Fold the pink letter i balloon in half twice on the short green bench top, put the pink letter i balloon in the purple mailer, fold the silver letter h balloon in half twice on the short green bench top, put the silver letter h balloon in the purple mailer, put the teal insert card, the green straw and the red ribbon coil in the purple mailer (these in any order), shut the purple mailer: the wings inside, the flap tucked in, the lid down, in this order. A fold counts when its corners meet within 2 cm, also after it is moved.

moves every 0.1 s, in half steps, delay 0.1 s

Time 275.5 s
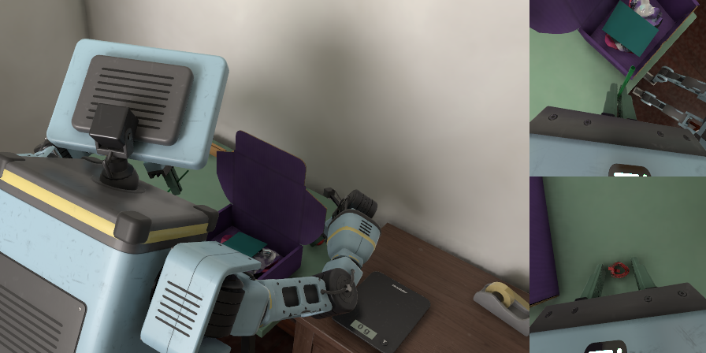C534 R553747533459584536567500574044e547706441 L454702524533594494480500402004e370689544

R500500500500500500497
hold
R500500500500500500497
hold
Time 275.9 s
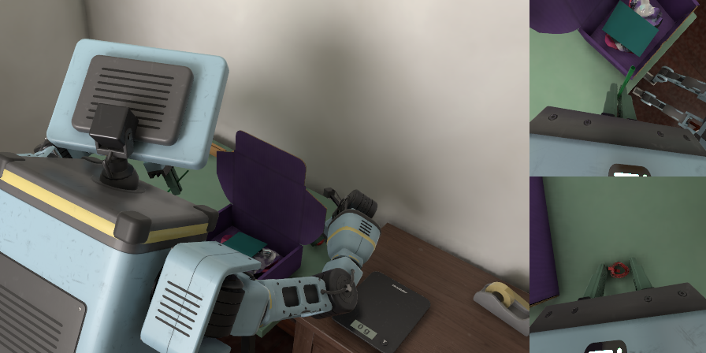C534 R553747533459584536567500574038e547706441 L454702524533594494480500402004e370689544

R500500500500500500497
hold
R500500500500500500497
hold
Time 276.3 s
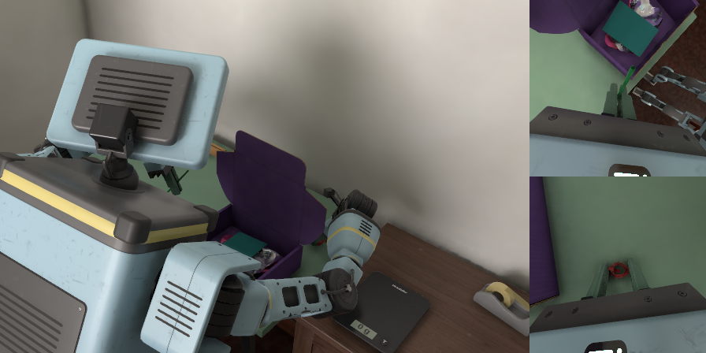C534 R553747533459584536567500574033e547706441 L454702524533594494480500402004e370689544

R500500500500500500497
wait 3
R500480500
R501458498
R507432495
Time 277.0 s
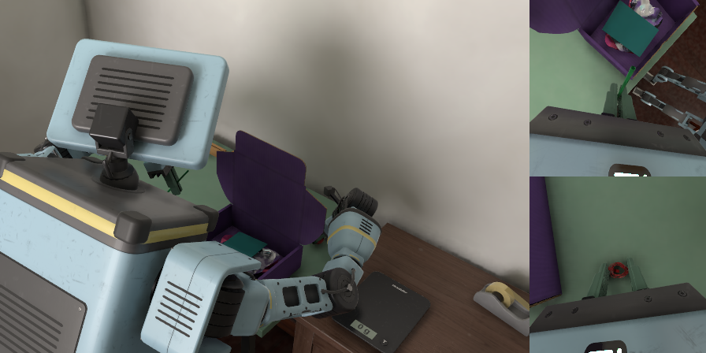C534 R553742533459584536567500574033e548704441 L454702524533594494480500402004e370689544

R514416487
R535426467
R557448446
R573464434
